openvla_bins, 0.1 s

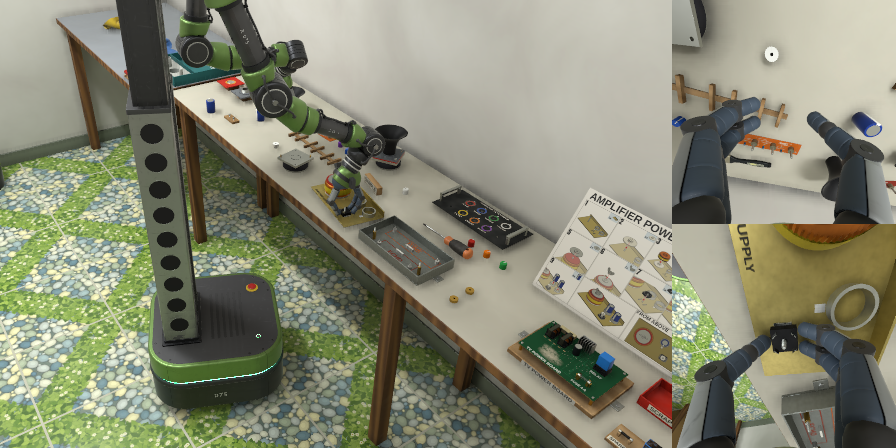R 28 -45 1927, -3 82 58, 90 -23 37, 30, tips 0 -23 145, 12 24 146, -12 24 146. L -198 -421 2260, -4 81 58, -74 -41 53, 51, tips 0 35 145, 12 -34 147, -12 -34 146. Base. Camera 1101, 4 -81 -58

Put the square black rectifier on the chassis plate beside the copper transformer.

128 127 127 128 128 128 70 128 128 128 128 128 128 128 128 128 128 128 128 128 128 128 104 128 128 128 128 128 128 128 128 128 128 128 128
